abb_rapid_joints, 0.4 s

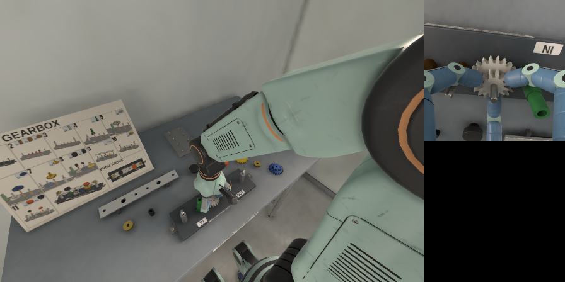R joints -1 -9 138 0 40 -64, 261 6 41, 0 0 -100, 41 91 0, 28, tips 0 -23 132, 19 11 132, -19 10 132. Torso joints 165. Base. Camera 46 161 569, 58 -43 -69, -60 -80 0
MoveAbsJ [-1.2,-9.4,138.5,-0.3,39.9,-64.3], vmax, fine, tool0;
g_MoveTo 28.3;
Set_thumb [0.0,-23.2,131.8];
Set_index [19.1,10.7,132.0];
Set_middle [-18.6,10.4,132.2];
Set_torso [164.6];
Set_base [0.0,0.0,0.0];

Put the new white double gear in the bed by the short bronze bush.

MoveAbsJ [-1.2,-8.0,139.2,-0.4,37.7,-64.3], vmax, fine, tool0;
g_MoveTo 13.5;
Set_thumb [0.0,-21.1,130.7];
Set_index [15.2,8.7,130.0];
Set_middle [-14.5,8.4,130.1];
